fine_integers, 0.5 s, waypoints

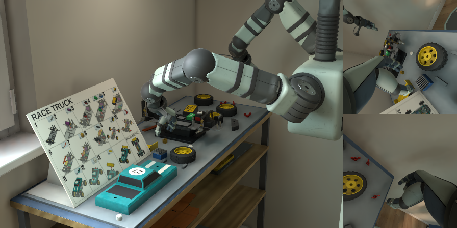R 437 -346 149, -2 -1 -100, -20 -98 1, 31, tips 13 9 104, 12 69 105, 5 36 62, -9 34 55. L 537 163 107, 25 -4 -97, 15 99 0, 51, tips 13 -8 104, 20 -71 105, 5 -72 105, -9 -33 55. Base. Camera -308 1563 772, 47 -81 -35, -87 -50 -1
43692,-34560,14930,31178,-3212,-246,3060,1303,938,10435,1234,6869,10529,512,3646,6217,-867,3392,5518,53744,16295,10686,2107,28817,-280,5122,1291,-770,10415,1995,-7135,10520,504,-7168,10534,-876,-3334,5491,0,0,0

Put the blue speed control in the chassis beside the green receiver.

43685,-34591,14925,31174,-3211,-247,3054,1287,950,10435,1288,6923,10530,514,3641,6172,-865,3392,5528,53653,18036,8379,2198,28721,-163,5169,1301,-740,10415,1992,-7156,10520,500,-7188,10537,-879,-3333,5501,-1,3,-3
